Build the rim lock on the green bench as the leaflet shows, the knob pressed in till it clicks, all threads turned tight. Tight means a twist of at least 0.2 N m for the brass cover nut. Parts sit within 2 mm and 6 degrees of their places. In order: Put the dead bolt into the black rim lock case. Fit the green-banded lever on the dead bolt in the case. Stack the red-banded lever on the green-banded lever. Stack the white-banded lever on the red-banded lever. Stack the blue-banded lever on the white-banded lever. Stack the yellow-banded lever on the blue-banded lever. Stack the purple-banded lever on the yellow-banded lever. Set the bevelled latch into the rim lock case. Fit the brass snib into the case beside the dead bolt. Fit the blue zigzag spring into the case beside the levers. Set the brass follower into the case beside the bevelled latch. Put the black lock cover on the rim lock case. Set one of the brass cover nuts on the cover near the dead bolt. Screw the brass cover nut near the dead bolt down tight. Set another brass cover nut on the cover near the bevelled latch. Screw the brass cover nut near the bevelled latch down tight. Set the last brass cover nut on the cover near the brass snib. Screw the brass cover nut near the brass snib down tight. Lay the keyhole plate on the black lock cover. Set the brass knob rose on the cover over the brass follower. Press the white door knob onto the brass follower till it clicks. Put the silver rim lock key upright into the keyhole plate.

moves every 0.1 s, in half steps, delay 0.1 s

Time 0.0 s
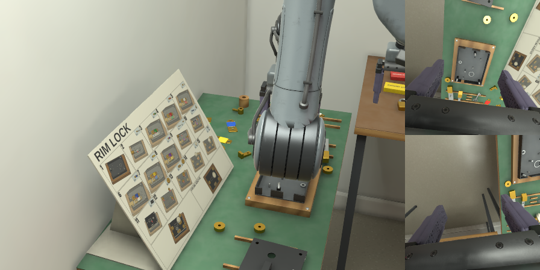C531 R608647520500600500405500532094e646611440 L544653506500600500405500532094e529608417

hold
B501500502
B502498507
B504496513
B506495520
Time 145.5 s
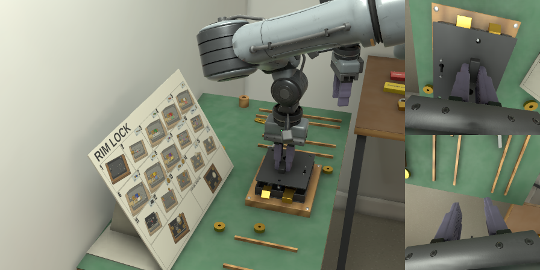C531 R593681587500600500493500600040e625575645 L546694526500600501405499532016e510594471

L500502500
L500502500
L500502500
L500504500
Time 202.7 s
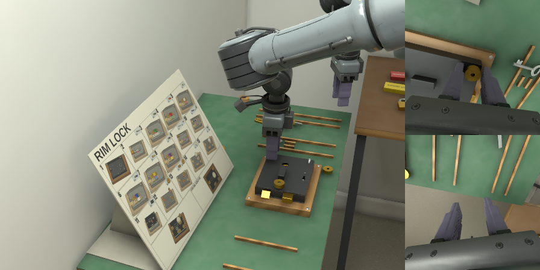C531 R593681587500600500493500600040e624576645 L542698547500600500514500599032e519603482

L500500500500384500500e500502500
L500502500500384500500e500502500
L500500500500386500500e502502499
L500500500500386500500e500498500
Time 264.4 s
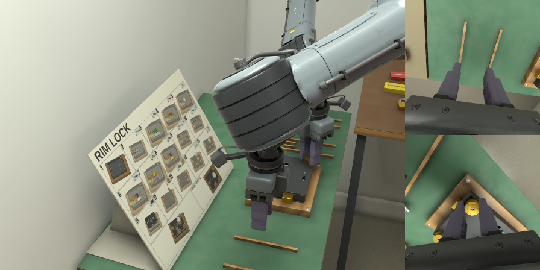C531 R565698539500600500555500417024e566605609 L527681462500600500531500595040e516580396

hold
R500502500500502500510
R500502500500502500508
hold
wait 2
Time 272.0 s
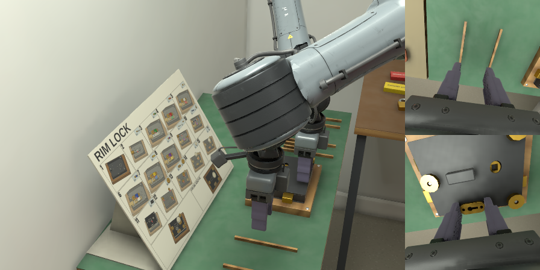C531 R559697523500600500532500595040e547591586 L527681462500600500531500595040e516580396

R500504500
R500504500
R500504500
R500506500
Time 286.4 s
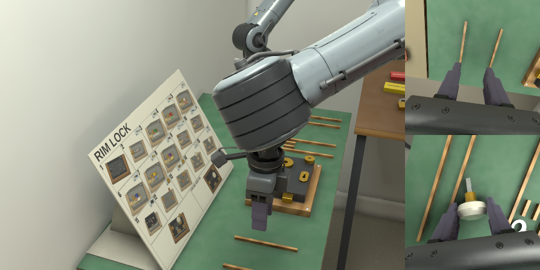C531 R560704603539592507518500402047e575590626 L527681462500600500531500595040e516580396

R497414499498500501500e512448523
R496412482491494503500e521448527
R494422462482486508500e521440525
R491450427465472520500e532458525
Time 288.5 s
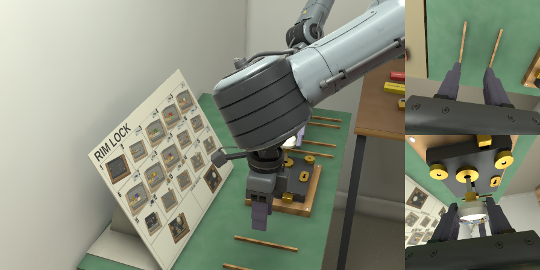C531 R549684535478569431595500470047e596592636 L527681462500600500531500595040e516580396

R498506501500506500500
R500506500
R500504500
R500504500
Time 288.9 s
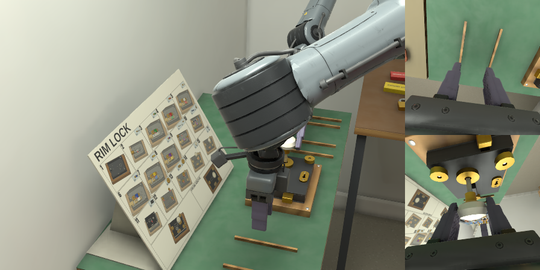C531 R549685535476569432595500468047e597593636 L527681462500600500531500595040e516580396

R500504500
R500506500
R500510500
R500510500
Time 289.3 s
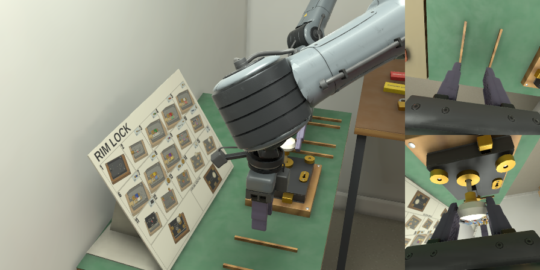C531 R549686535477569432595500468047e596594636 L527681462500600500531500595040e516580396

R500510500
R500510500
R502510499
R500510500
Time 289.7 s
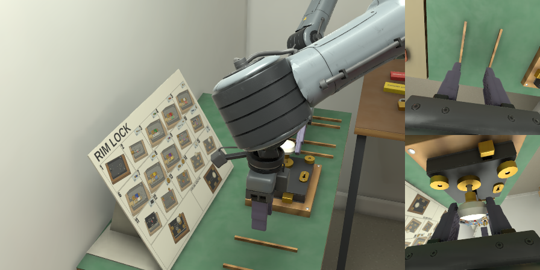C531 R549689535476569432595500468047e596595635 L527681462500600500531500595040e516580396

R501510502
R501510502
R500510500
R500506500
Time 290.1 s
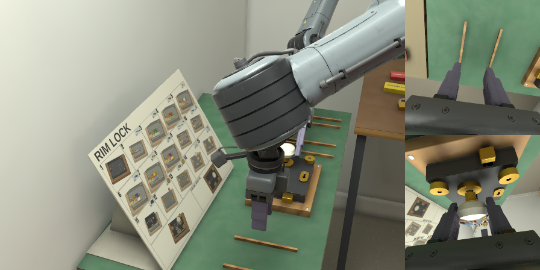C531 R549691535476569432595500468047e596597635 L527681462500600500531500595040e516580396

hold
hold
R500506500
R500510500
R500516500
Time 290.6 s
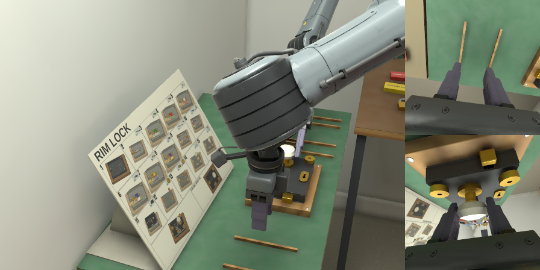C531 R549692535476569431595500468047e596597634 L527681462500600500531500595040e516580396

R500518500
R500520500
R500520500
hold
hold
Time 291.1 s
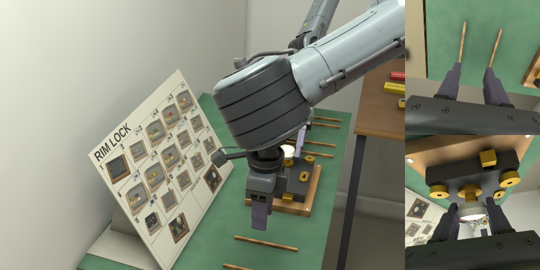C531 R549692535476568431595500468047e596597634 L527681462500600500531500595040e516580396

R500516500
R500510500
R500506500
R500502500
hold
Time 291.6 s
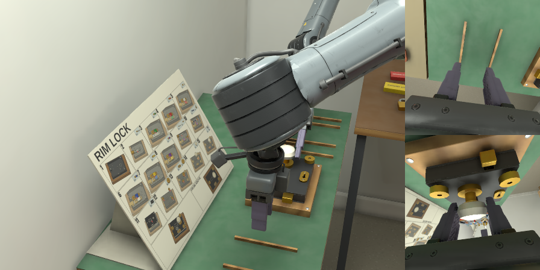C531 R549692535476569431595500468047e596597634 L527681462500600500531500595040e516580396

hold
R500498500
R500496500
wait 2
R500500500
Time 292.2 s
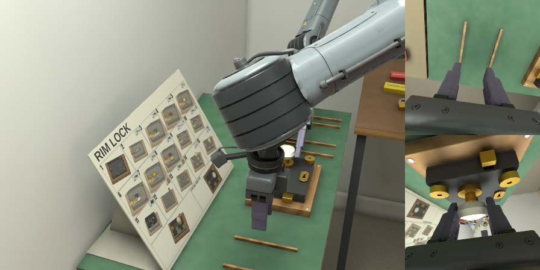C531 R549692535477569432595500468047e596597634 L527681462500600500531500595040e516580396

hold
hold
hold
R500500500500500500510
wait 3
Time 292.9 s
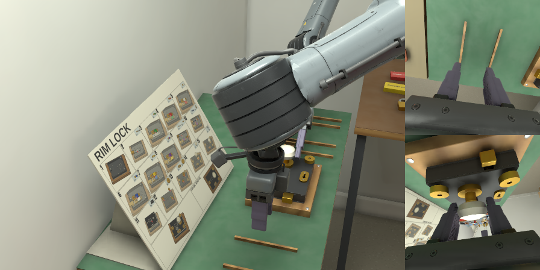C531 R549692535477569432595500468053e596597634 L527681462500600500531500595040e516580396

R503492508
R508474523
R514458542501498502500
R517446558504494507500
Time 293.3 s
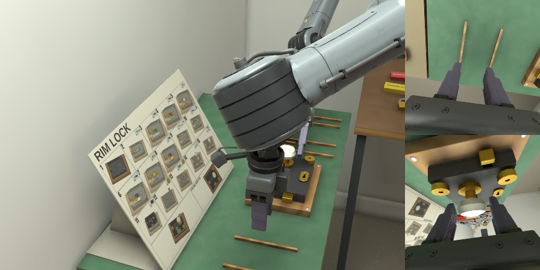C531 R550689537477569432595500468057e598595636 L527681462500600500531500595040e516580396

R516450560513478519463
R506474551528450539500
R496496539539428554500e489468506
R493504536543420560500e479474501
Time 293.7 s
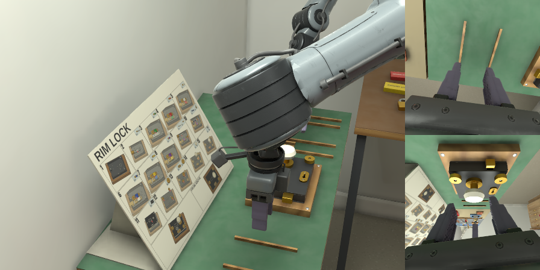C531 R553680550478573436597519488057e607585642 L527681462500600500531500595040e516580396

R493506536544416555500e477474501
R496504537542412551500e474476498
R493502536542410549500e478478499
R494504538540408546500e484490497
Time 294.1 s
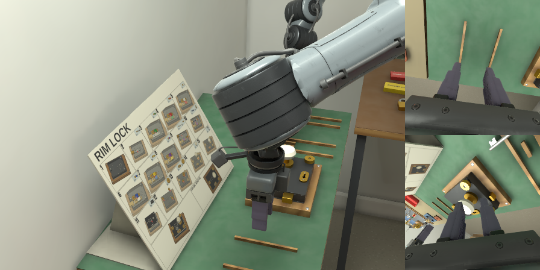C531 R551681558482583448566550556021e602579642 L527681462500600500531500595040e516580396

R494504538539406540500
R493504536537404536500
R493502536534402533500
R494502538533400529500e479492492
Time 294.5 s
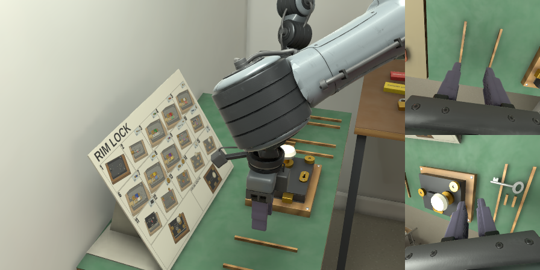C531 R550681566486592463493537593020e598575641 L527681462500600500531500595040e516580396

R496506537533398525500e474492492
R495512535532400521500e472496490
R494528532527414516500e475510489
R498560520515448508500
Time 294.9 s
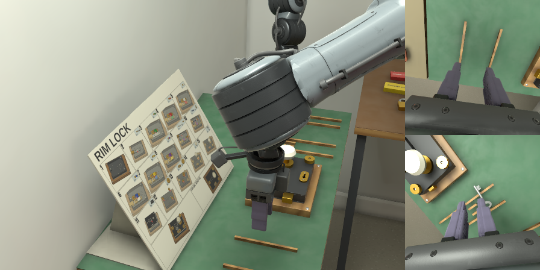C531 R548683575490597477424507564020e592573640 L527681462500600500531500595040e516580396

R500574506507478502500
R500560500
R500538500
R501518502
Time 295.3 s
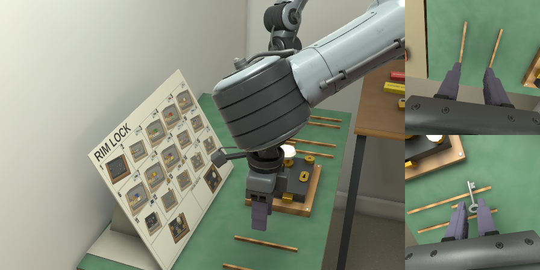C531 R548696577492598483410500544020e587580636 L527681462500600500531500595040e516580396

hold
hold
hold
R499514496498496501500
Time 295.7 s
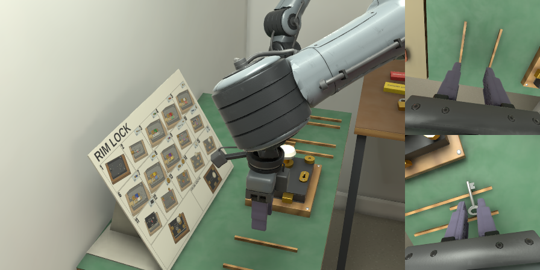C531 R548699577492598483410500544020e587582636 L527681462500600500531500595040e516580396

R499530492496494501500
R501536491498494501500
R497532492
R496528495e502526493
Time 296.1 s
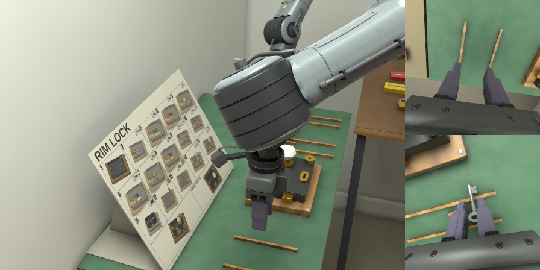C531 R548705576492598481409501541020e586585634 L527681462500600500531500595040e516580396

R496522495e509528495
R501514497
hold
hold
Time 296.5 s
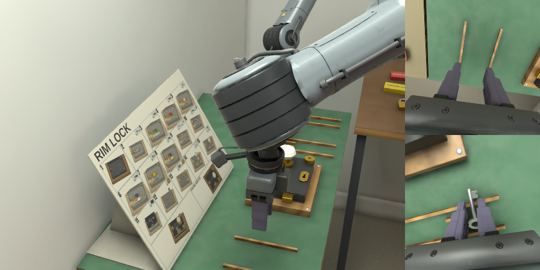C531 R547709575492598481409501541020e586590633 L527681462500600500531500595040e516580396

R498500501501500502480
hold
hold
hold
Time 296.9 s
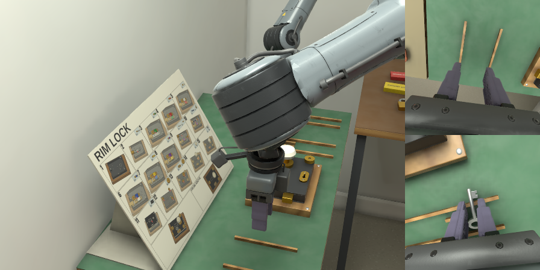C531 R547709575491598481409500541020e586590633 L527681462500600500531500595040e516580396

R500500500
hold
hold
hold
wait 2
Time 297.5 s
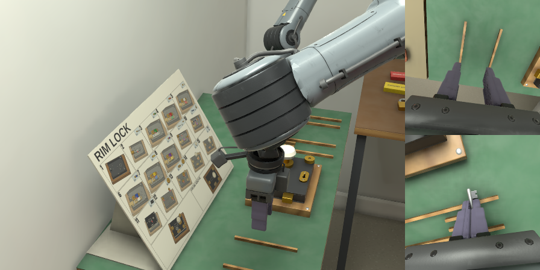C531 R547709575491598481409500541005e586590633 L527681462500600500531500595040e516580396

R500474500
R500446500
R499424503
R500410500499502498500
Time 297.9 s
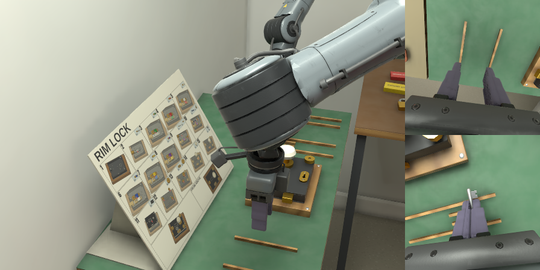C531 R547701575491598481409499541005e588587635 L527681462500600500531500595040e516580396

R503406495497508497500
R503410489494520496500
R510434473484552490500e523472513
R515460455475584483500
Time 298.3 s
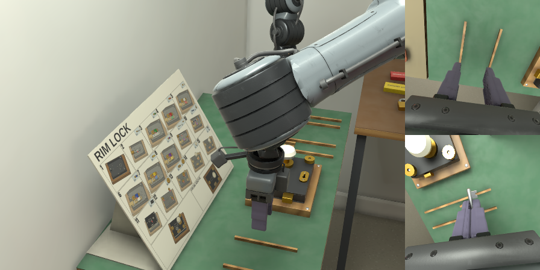C531 R548681573491597479415503553005e593577639 L527681462500600500531500595040e516580396

R518482448471598476500
R518494446468600473500
R516498446467598471500
R516500446466598467500 L502500506502500499482
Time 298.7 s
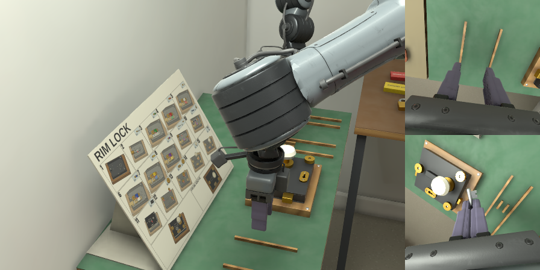C531 R552677562488593465475531592005e599579641 L527681462500600500531500595040e516580396

R518498446465596463500e523524501 L513494527509500497500
R518498448465594459500e519522500 L530486553519500494500
R517498450464592455500e519522500 L544478582528500491500
R517496448461590452500e520524498 L555472604536500488500
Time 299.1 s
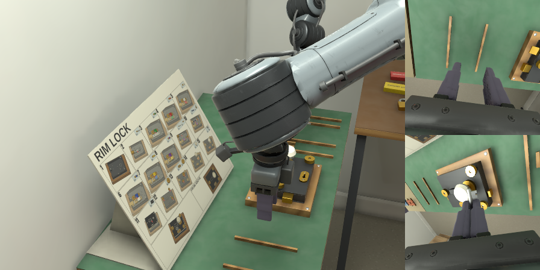C531 R556677550483586452551549570005e603584641 L531679471503599510531489594036e516581396

R517496448462588447500e516524497 L561470613540500487500
R518498448461584446500e515526495 L563470614540500487500
R517496448461580446500 L561468613540500487500
R517496454463572447500 L561466613540500487500
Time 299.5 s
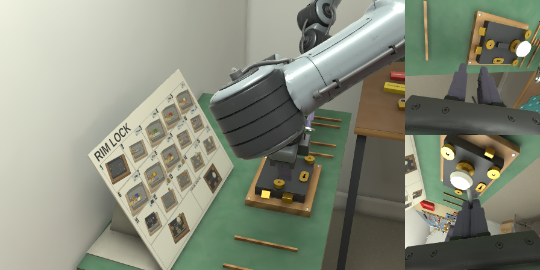C531 R559676538480577439595529506005e607590640 L544672495512592538529460587022e515585399

R512498466472552459500 L559466609540500487500
R508498479483532474500 L555468602538500487500e502544527
R503498491492514488500 L540476575528500491500
R499500498497504497500 L524486547517500494500
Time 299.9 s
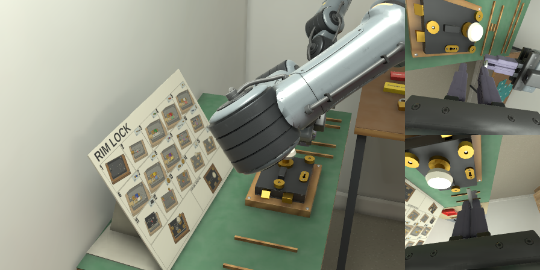C531 R562675531478571433595501469005e610595639 L557665518520576562524435572022e515595405

L511494522509500497500
hold
hold
hold
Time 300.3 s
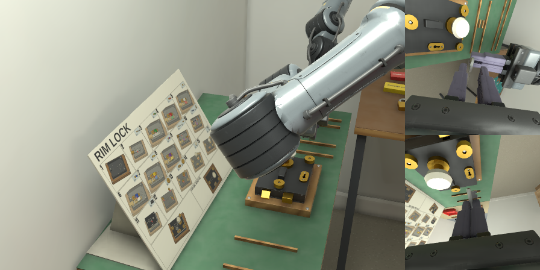C531 R562675531478571433595500468005e610595639 L559664522522572566522430568022e516598407

hold
L503510508501498497497
L505520515501496496497
L507524521501496496500
L507524521
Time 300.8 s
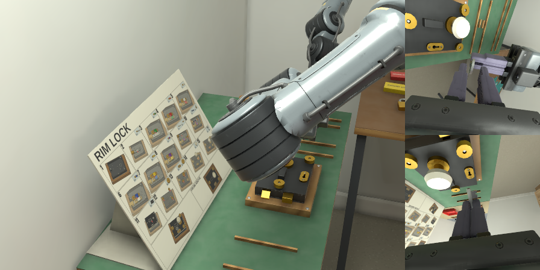C531 R562675531478571433595500469005e610595639 L559666524522571567520430568022e516600408

L506522517
L504516513
L503508508
hold
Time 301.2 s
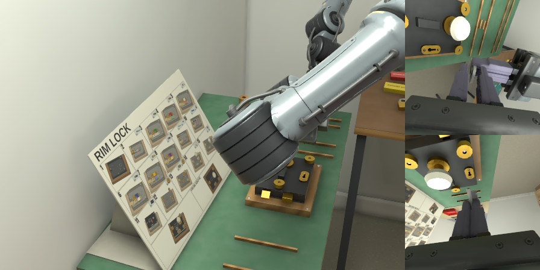C531 R562675531478571433595500469005e610595639 L561671528522571567519429568019e516604413

hold
L500500500500500500481
hold
hold
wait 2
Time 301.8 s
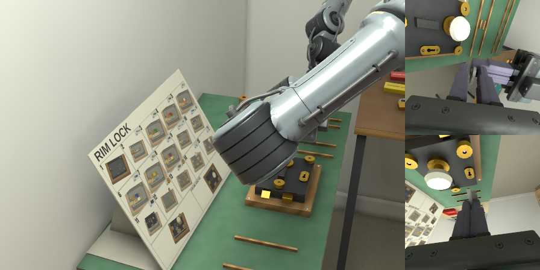C531 R562675531478571433595500469005e610595639 L561671528522571567519429568019e516605413

hold
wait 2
L500500500500500500508
hold
hold
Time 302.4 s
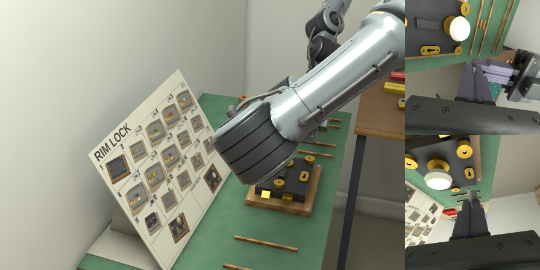C531 R562675531478571433595500469005e610595639 L561671528522571567519429568005e516605413

hold
L499498498
L499496496
L499496498500500500487
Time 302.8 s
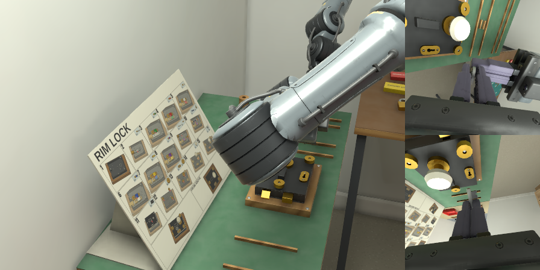C531 R562675531478571433595500469005e610595639 L561671528522571567519429568013e516604413

hold
L500500500
hold
hold
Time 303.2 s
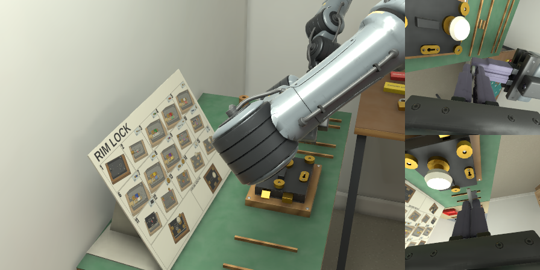C531 R562675531478571433595500469005e610595639 L561671528522571567519430568004e516604412

hold
hold
hold
R500500500500500500515
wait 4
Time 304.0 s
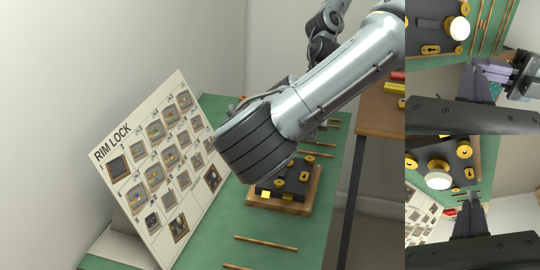C531 R562675531478571433595500469010e610595639 L561671528522571567519430568004e516604413

hold
R503490509
R508474525
R516458549
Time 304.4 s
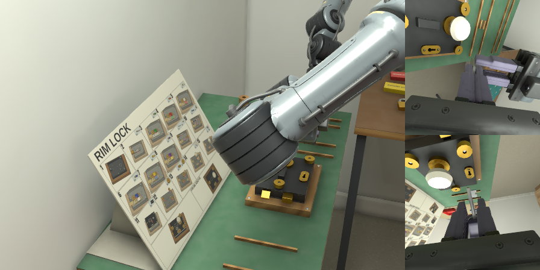C531 R562674533478571433595500469020e611594640 L561671528522571567519429568004e516604412

R525450574
R530456591500500500530 L500502500492492494500
R535474600 L499506496478476484500
R532488597 L498508494465460478500
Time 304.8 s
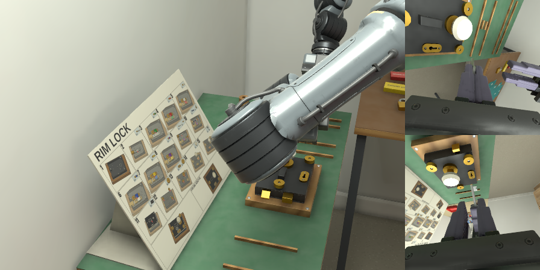C531 R568664550477571433595500468020e627581644 L561671528521573565513432573004e516604413

R528494584 L497510492458450474500
R524496572 L495510491454444475500
R518496553 L495510491454438477500
R512498536 L497510492456436483500
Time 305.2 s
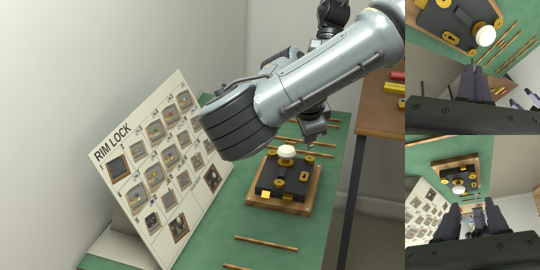C531 R574663568477571433595500468049e644570643 L560673526515587546469460586004e511604427

R508498523 L496510489455434485500
L494508489456430489500
R499500504 L497508491456426496500e491460625
L499512490460430501500e490432628
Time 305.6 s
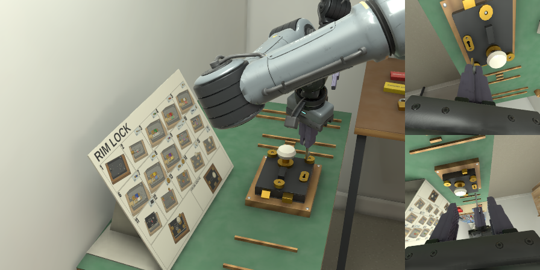C531 R575662572478571433595500469050e647568642 L559675524507597521425491566004e509604449

L495518491465436503500e499430610
L497526491476456504500e504450577
L499532496490482501500e505472540
L499526498e501484515
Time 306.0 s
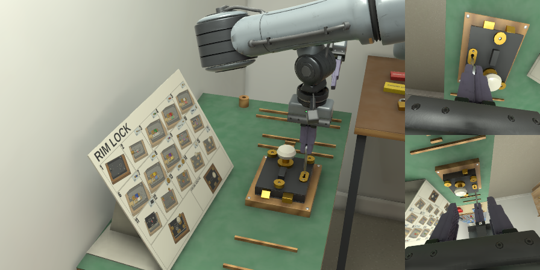C531 R575662573478571433595500469050e647568642 L559680522500600501406500533004e509590472

Le501494504
hold
hold
L500500500
L500502500
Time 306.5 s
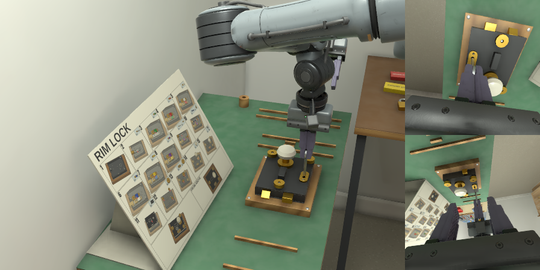C531 R575662572478571433595500469050e647568642 L559682522500600501405500532004e509589474

L500504500e500492506
L500506500e499484511
R500500500 L500504500e499484511
L500504500500498500500e500490506
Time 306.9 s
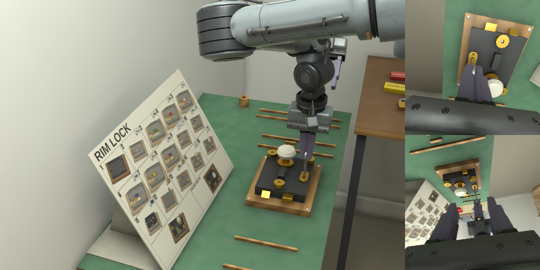C531 R575662572478571433595500469050e647568642 L559683522500600501405500532004e509587475

L500504500
L501506502
L500508500
L500510500
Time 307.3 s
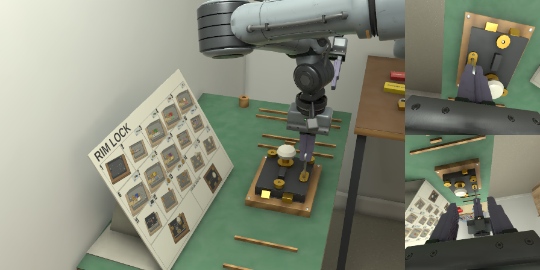C531 R575662572478571433595500469050e647568642 L559685522500600501405500532004e509586476

L500510500
L500508500
L500508500
L500510500
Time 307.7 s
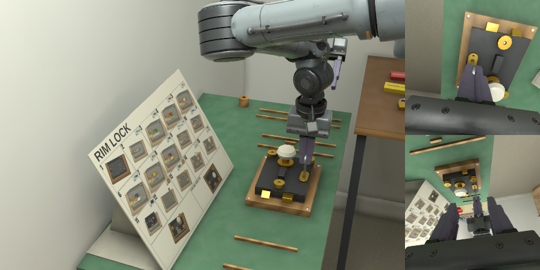C531 R575662572478571433595500469050e647568642 L559687522500600501405500532004e509587476

L500510500
L500510500
L500510500
L500510500
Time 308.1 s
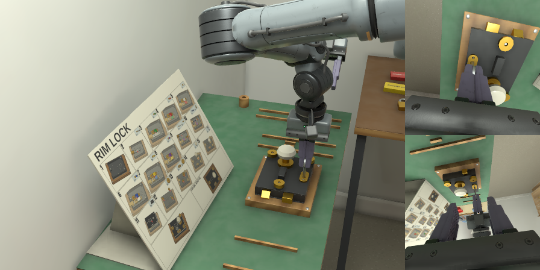C531 R575662572478571433595500469050e647568642 L559689522500600501405500532004e510589476

L500508500
L500506500
hold
hold
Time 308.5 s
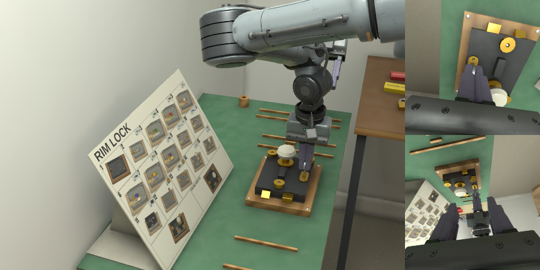C531 R575662572478571433595500469050e647568642 L559691522500600501405500532004e510590476

L500502500500500500516
hold
hold
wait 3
L500494500
